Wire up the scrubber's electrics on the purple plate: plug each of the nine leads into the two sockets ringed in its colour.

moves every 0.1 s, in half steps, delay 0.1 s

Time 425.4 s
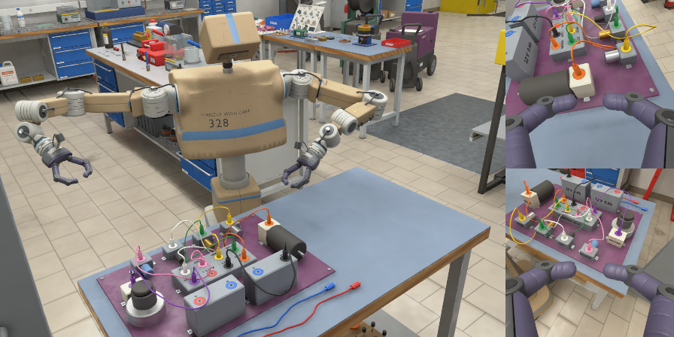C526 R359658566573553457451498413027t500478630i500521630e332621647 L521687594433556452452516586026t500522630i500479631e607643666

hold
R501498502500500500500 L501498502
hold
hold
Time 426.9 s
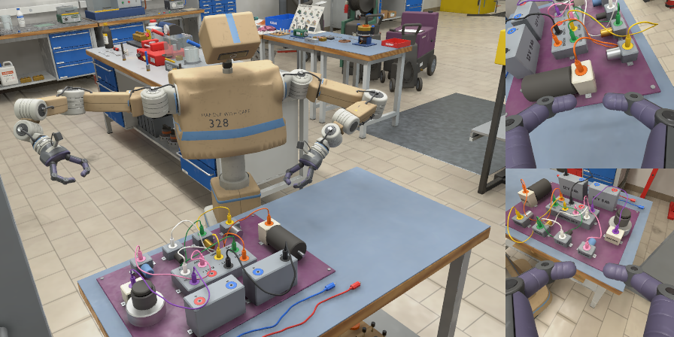C526 R358657566573553457451497413027t500478630i500521630e331620648 L522687594433556451451516586026t500522630i500479631e608642668

B496490528
B495488535
B494486541
B493484548
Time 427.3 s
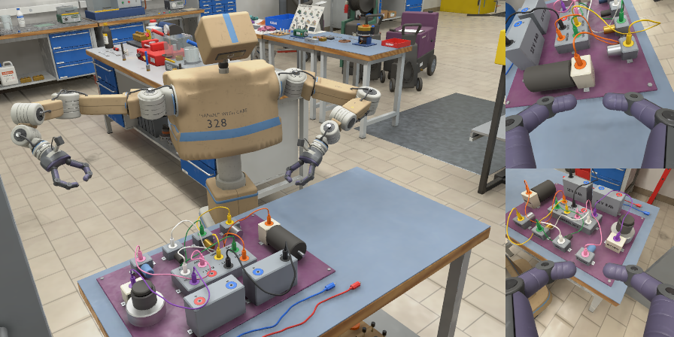C526 R363657557576553463458497409027t500478630i500521630e330620638 L524687599438556446444516581026t500522630i500479631e604642678

B493482553
B492480560
B491478564
B490476571
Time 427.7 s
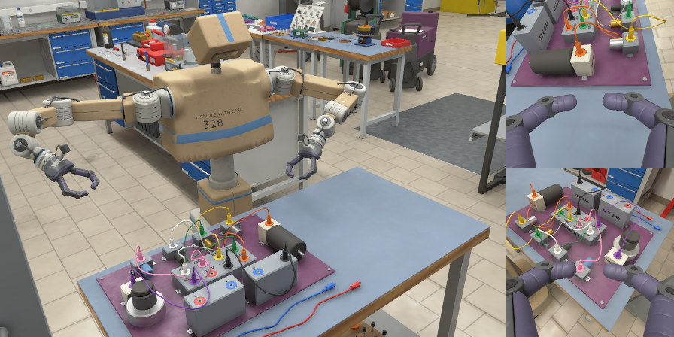C526 R375657543581553476473497404027t500478630i500521630e330620619 L528687610447556437432516571026t500522630i500479631e595642699

B490475574
B490473579
B490472582
B489471583
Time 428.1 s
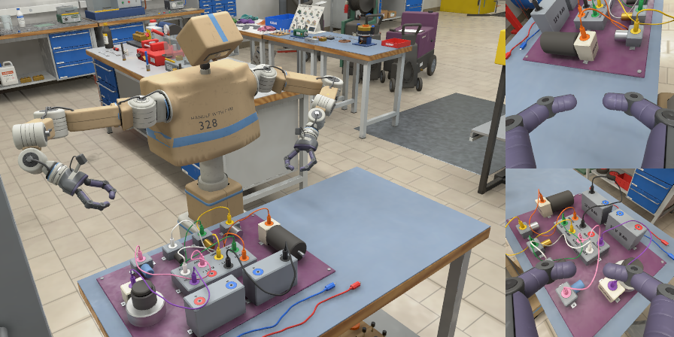C526 R395657526584553494494497400027t500478630i500521630e334620592 L530687625462556427418516555026t500522630i500479631e576642725

B489470586
B489470588
B489469590
B488469590
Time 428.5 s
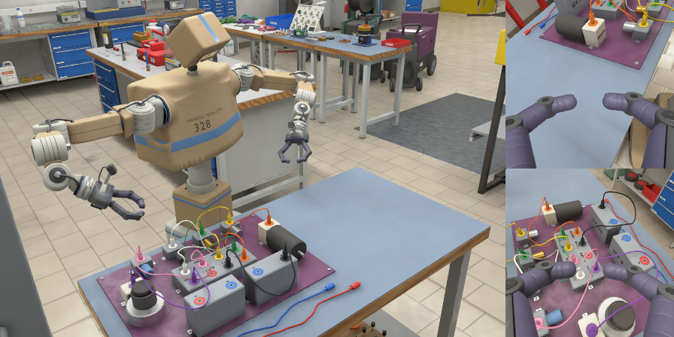C526 R422657513583553515519497402027t500478630i500521630e346620562 L528687641481556420407516533026t500522630i500479631e549642750

B488469590
B489470588
B489469589
B489470586
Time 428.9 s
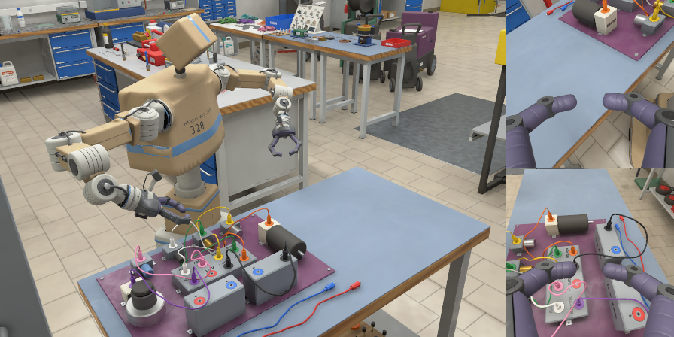C526 R451657507577553535543497410027t500478630i500521630e366620535 L522687658502556417402516509026t500522630i500479631e514642769

B489471584
B490473579
B490474576
B491476572
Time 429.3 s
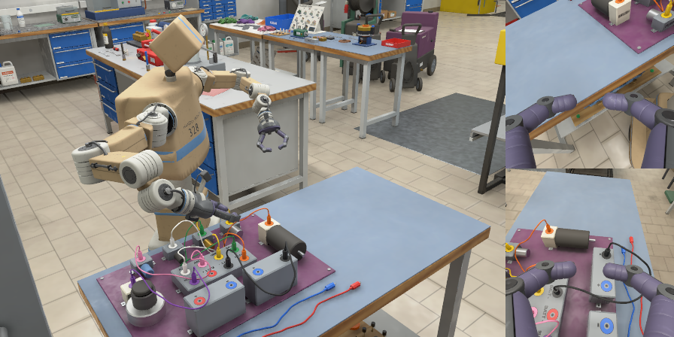C526 R480657508567553552563497422027t500478630i500521630e391620515 L513687671521556420402516486026t500522630i500479631e479642777

B491476569
B492479562
B492480558
B493483552
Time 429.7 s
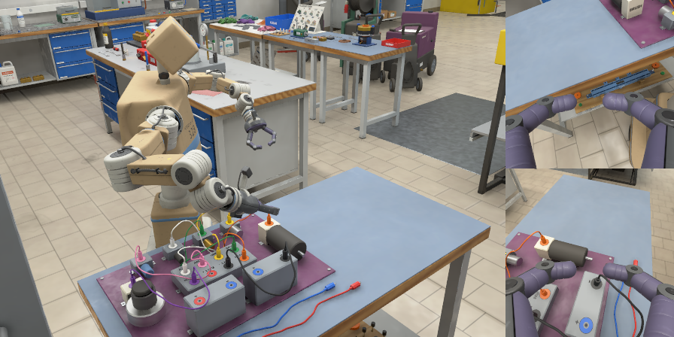C526 R502657513555553564577497436027t500478630i500521630e414620503 L503687680536556426407516467026t500522630i500479631e449642778

B493484546
B494487539
B495489532
B497492525
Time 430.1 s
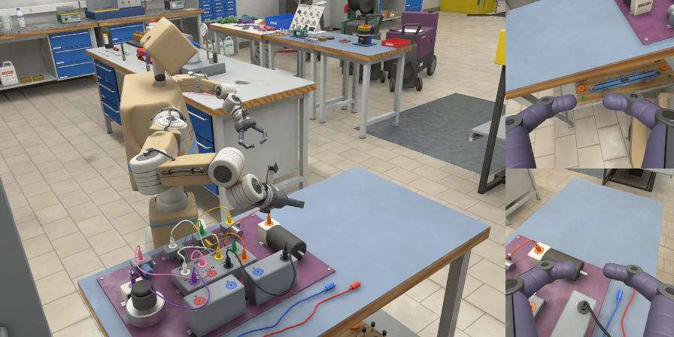C526 R516657519547553570584497446027t500478630i500521630e431620498 L496687685545556431412516456026t500522630i500479631e428642775

B498494518
B498496511
hold
hold
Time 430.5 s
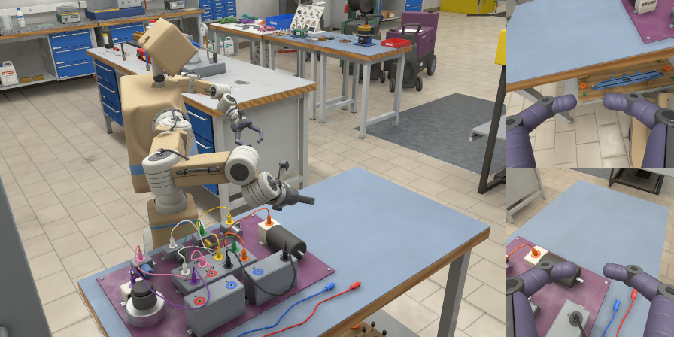C526 R521657522543553573587497450027t500478630i500521630e438620496 L494687687548556433414516452026t500522630i500479631e420642772

hold
hold
L498498501
hold
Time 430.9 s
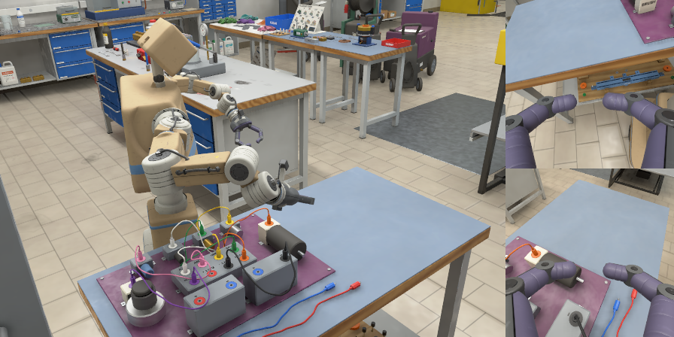C526 R521657522544553572587497450027t500478630i500521630e438620496 L493687686548556433414516452026t500522630i500479631e420642772

hold
R487498488499504502500 L498496508
R475498470497510503500 L495496515
R455498441493518504500e454480501 L494492527502500501500
R439500417490524507500e443466504 L493490538503500503500
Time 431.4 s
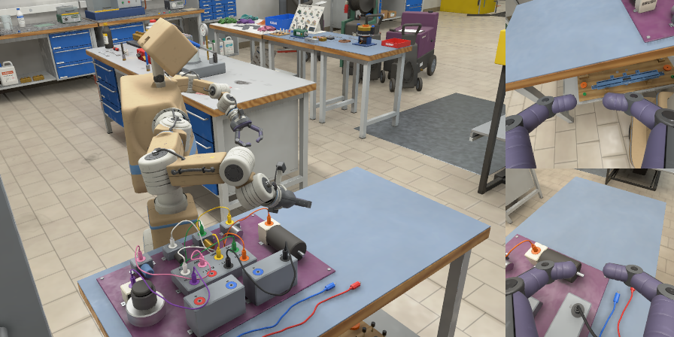C526 R518658518546555570584498446027t500478630i500521630e436619496 L493687688548557433414516452026t500522630i500479631e419642773

R424506403484528512500 L492488548503498503500
R423514400481528515500 L492490550503498503500
R422524404477526520500 L492488548503498503500
R422532404474526524500 L492488548505496504500
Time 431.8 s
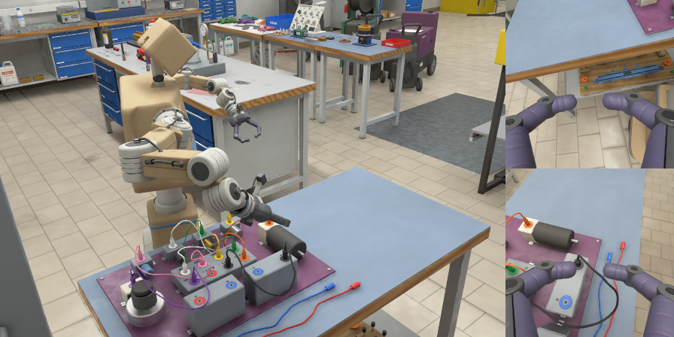C526 R503660497553566553573498431027t500478630i500521630e425612497 L492685698548559435414516451026t500522630i500479631e414638775

R420538410473522528500 L490488547503496503500
R419542414472520531500 L488488547503496503500
R417546419471518533500 L488486547503496505500
R416548423473518536500 L490486547503496505500
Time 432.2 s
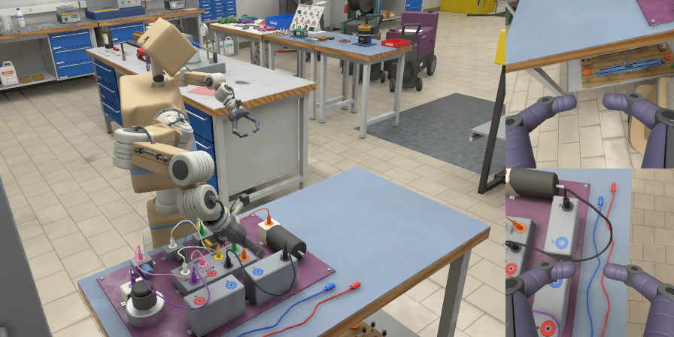C526 R487669478545583532562497421027t500478630i500521630e421605500 L490683707548562438415515449026t500522630i500479631e408635776

R412552422472516538500 L490486549503496503500
R413554427472514540500 L488486549503494503500
R416558432473510542500 L486486546503494505500
R417564434473508544500 L486486546501494504500
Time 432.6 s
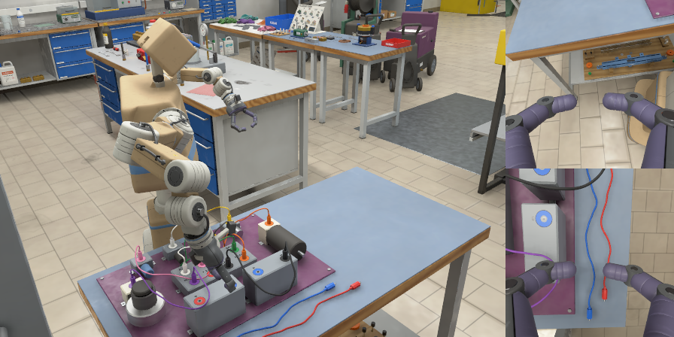C526 R469681462523597511554497416027t500478630i500521630e423603500 L488680717549564441417514446026t500522630i500479631e403632777

R420570437472506546500 L486486546501494502500
R421574441471504548500 L484484547501492502500
R422578446473500548500 L485484545503492503500
R427580450471496550500 L485484545503492503500
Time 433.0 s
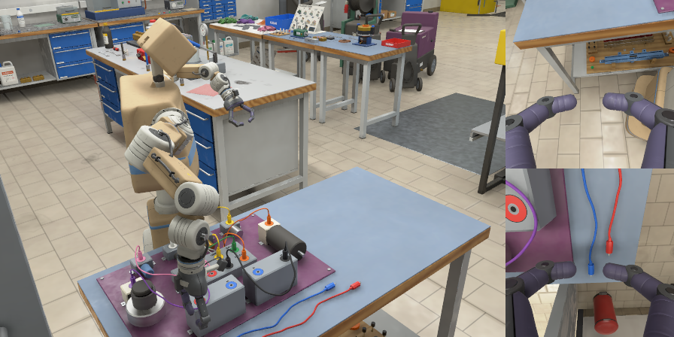C526 R452695448492599493551498414027t500478630i500521630e431606498 L486678726550566444419512442026t500522630i500479631e397629778

R434578456471492548500 L485486544501492502500
R444572465475490543500 L487486538501494502500
R461556478483492530500 L488490528501496502500
R480538490489496518500 L492492519499496502500
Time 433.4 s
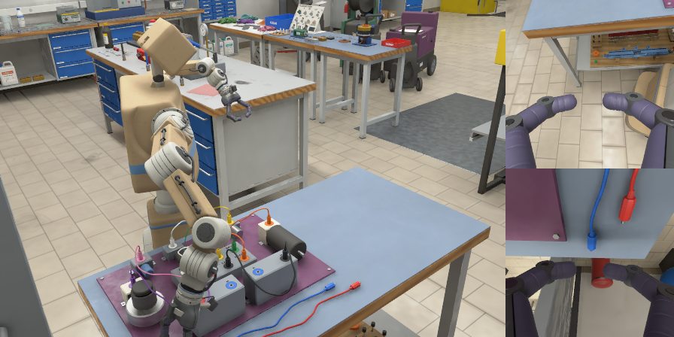C526 R439711439463589475556500417027t500478630i500521630e442617497 L483675734551568448422512439026t500522630i500479631e392627777

R492520498
R498508501
hold
hold
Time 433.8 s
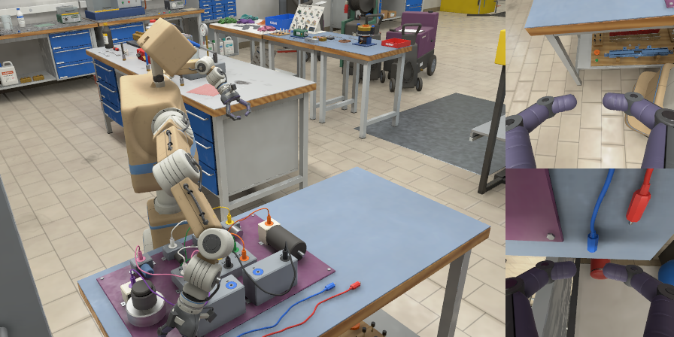C526 R437714438459587471557500418027t500478630i500521630e446621497 L483675736552568448423511437026t500522630i500479631e391626777

hold
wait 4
R493506496
R488518490
R485532487
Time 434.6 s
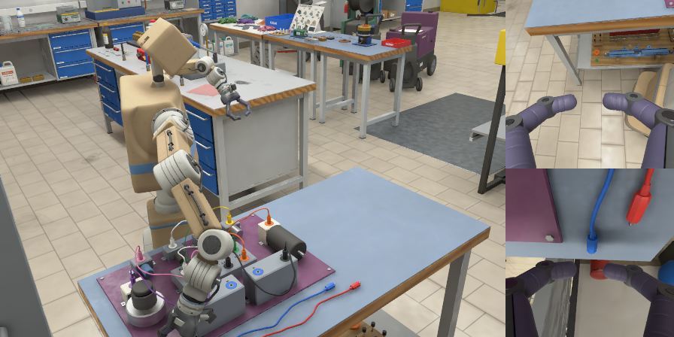C526 R437716437459587471557500418027t500478630i500521630e446622497 L483675736551568448423511438026t500522630i500479631e391626777

R485540487
R490542491
R493538494
R494528498
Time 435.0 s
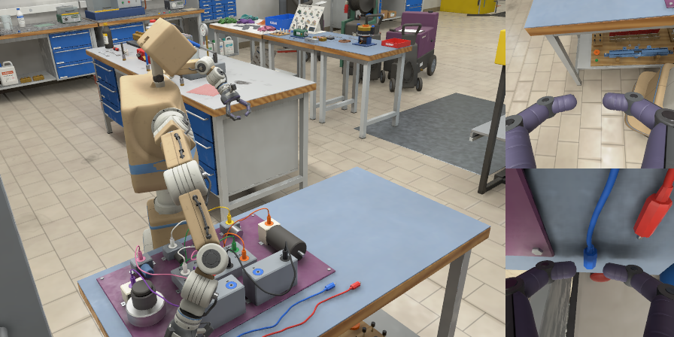C526 R435724435459587472557500418027t500478630i500521630e450629498 L483675736551568448423511438026t500522630i500479631e391626777

R496516501500500500500
R498506501
hold
hold
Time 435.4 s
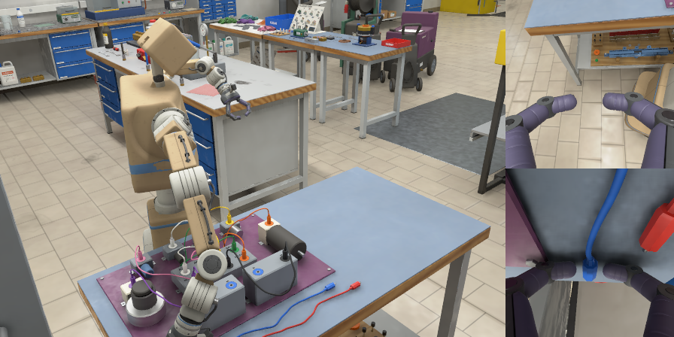C526 R434727435458586472557500418027t500478630i500521630e452632499 L483675736551568448423511437026t500522630i500479631e391626777

Rt500504500i500495500
hold
hold
Rt500504500i500495500
Ri500495500
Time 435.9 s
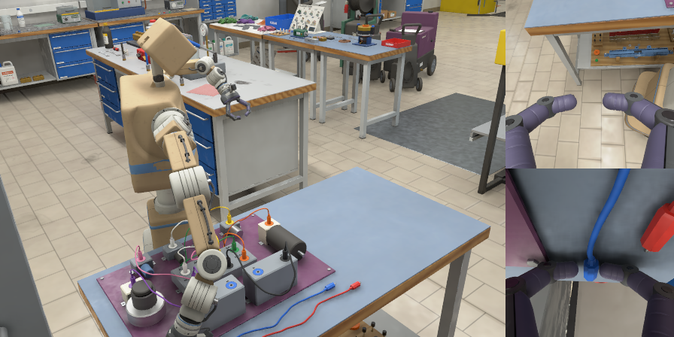C526 R434727435458586472557501418020t500480630i500517630e452633499 L483675736551568448423511437026t500522630i500479631e391626777

Rt500503500i500495500
Rt500503500i500495500
Rt500499500i500500501
Rt500508495i500487492
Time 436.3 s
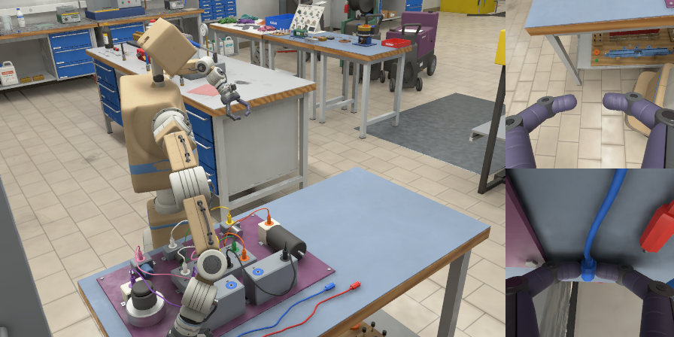C526 R434727435459586472557500418012t500484630i500512630e452633499 L483675736551568448423511437026t500522630i500479631e391626777

Rt500517489i500475481
R500498500t500523483i500468470
R505484497499500498500t500520487i500471476 L498498501
R515468498498502493500
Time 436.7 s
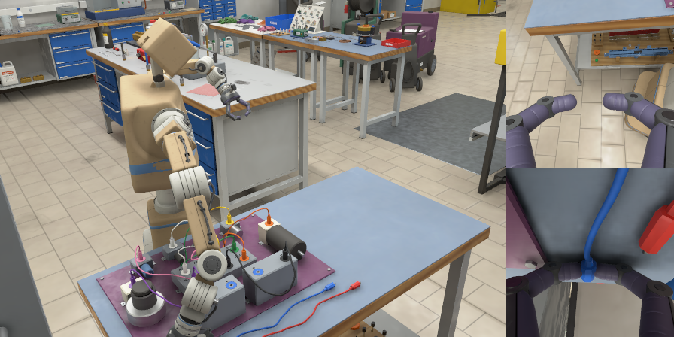C526 R435728435459587472557500418009t500485629i500511629e452633499 L483675736551568448423511437026t500522630i500479631e391626777

R535444502499506481500t500516489i500474480 L498498501
R557426511503508470500t500512492i500478485
R575418520507508460500t500510494i500482488
R586422527511506455500t500512492i500479485
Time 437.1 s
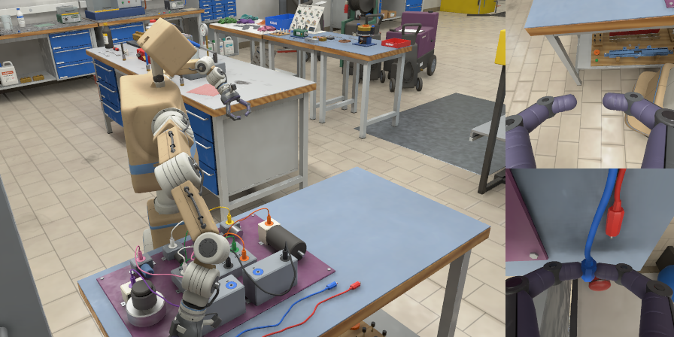C526 R444716436471592473553492416009t500486629i500511630e446623497 L483675736551568448423511437026t500522630i500479631e391626777

R594424534512502453500t500515490i500476481 L500498500
R596426536514500454500t500517488i500473478
R596426541514498454500t500519486i500470474 L500498500498500501500
R595426545513496456500t500521484i500468471
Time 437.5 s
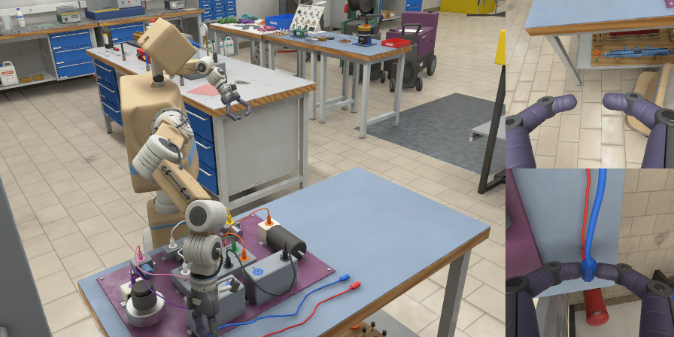C526 R464702442501598481548483414009t500486629i500511630e435612497 L483675736551568448423511437026t500522630i500479631e391626777

R594424550512494458500
R589424553514492460500t500523483i500466469
R587424559513490462500
R586424563513488464500
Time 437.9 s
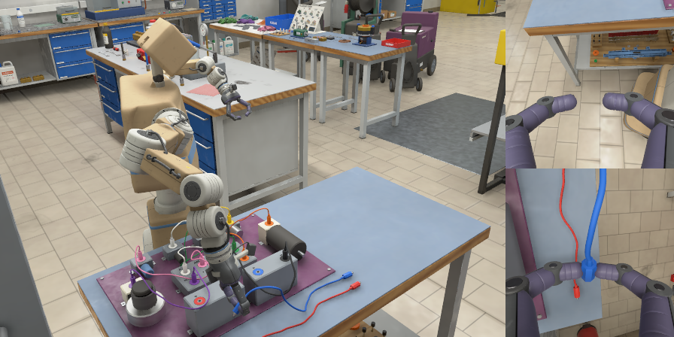C526 R483687453529595490546477414009t500486629i500512630e427607498 L483675736551568447423509437026t500522630i500479631e392627777

R581426565512488466500 L500498500498502499500
R578426567511486468500
R577424571509484469500
R575424570508484471500
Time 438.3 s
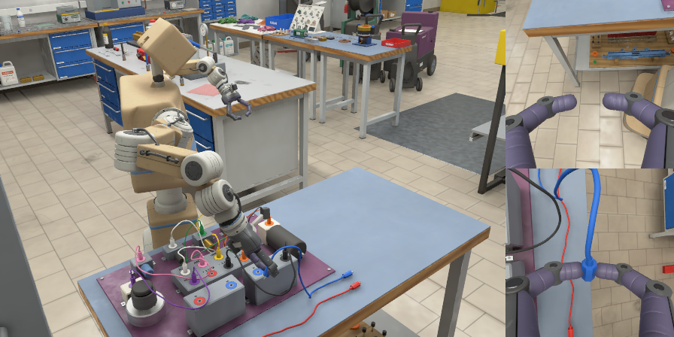C526 R501672467550587501548473417009t500486629i500512630e422607499 L483675736551568446422509438026t500522630i500479631e392627777

R574420574507482469500e494504500
R570422575507482471500 L498498499499500502500
R565420575505482470500
R565418577505482470500t500522484i500467470 L500498500
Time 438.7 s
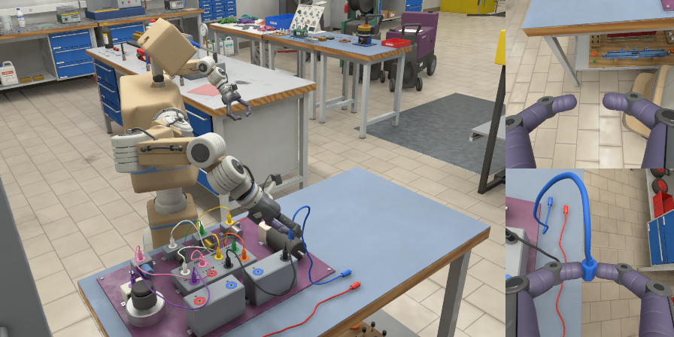C526 R516656482565575511552466421009t500486629i500512630e421607499 L483675735550568446422508438026t500522630i500479631e392627777

R563416577505482470500i500466470 L500498500498500499500
R559416578505482470500t500523483i500465468
R554414578503482470500t500521485i500467472
R551410582503482470500
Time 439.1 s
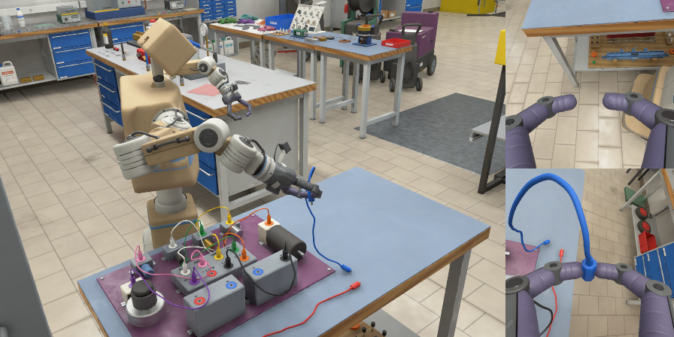C526 R530639498577560522553457427009t500486629i500511631e423610498 L484675735550567446422508438026t500522630i500479631e393627778

R547410581505484470500t500518488i500471477
R545408582505484468500t500517489i500473479
R540408583508482467500i500473478 L500496500498500501500
R537408582508482467500t500520486i500470474
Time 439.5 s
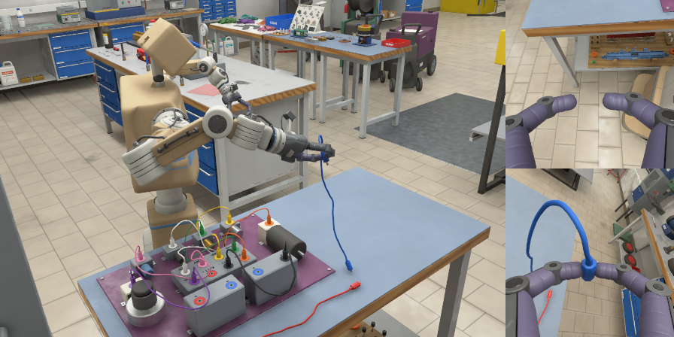C526 R540621515585542532551448432009t500486630i500511631e429613497 L484675735550567446422508438026t500522630i500479631e393627778

R532408582509484469500t500522484i500468471
R531406586510484467500t500524482i500466467 L498498499
R529406588511484468500
R527408585513484468500t500523482
